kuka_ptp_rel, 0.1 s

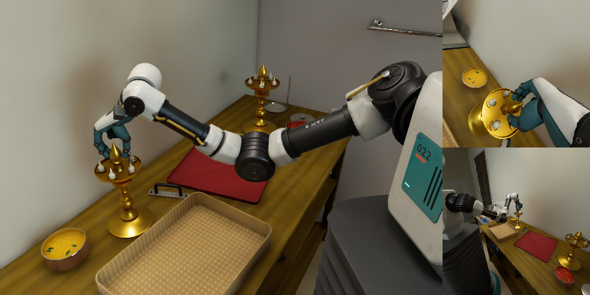R joints 48 21 81 9 -92 11, 610 -415 251, -1 -1 -100, 95 -32 0, 32, tips 15 23 124, 24 70 125, 6 70 125, -10 40 61, -22 40 55. Torso joints 361. Base. Camera 420 342 728, -10 -84 -54, -99 13 -2

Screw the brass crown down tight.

PTP_REL {A1 1.81, A2 1.99, A3 -3.20, A4 8.34, A5 -0.54, A6 -11.07}
GRIP(26.2)
SET_thumb({thumb_x 0.2, thumb_y 3.4, thumb_z 0.1})
SET_index({index_x 0.0, index_y -4.1, index_z 0.0})
SET_middle({middle_x -0.2, middle_y -5.4, middle_z -0.2})
SET_ring({ring_x -0.2, ring_y 0.5, ring_z 3.7})
SET_little({little_x 0.1, little_y -0.5, little_z 1.6})
